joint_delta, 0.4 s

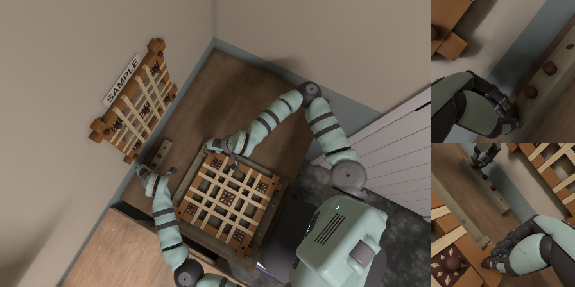R joints 84 66 -65 120 79 -87 95, 543 -145 72, 3 2 -100, 99 15 4, 0, tips 13 32 105, 18 45 106, 4 42 105. L joints 92 28 -64 55 74 -71 62, 728 50 37, 4 -1 -100, -99 15 -4, 9, tips 12 -27 105, 18 -50 106, 3 -47 106. Torso joints 168. Base. Camera 410 89 1091, 13 -25 -96, -88 -48 0

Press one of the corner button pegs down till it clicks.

R479491494494469514498500t500504499i500495499m500499499 L500497500494500502497491t500497500i500503499m500502499
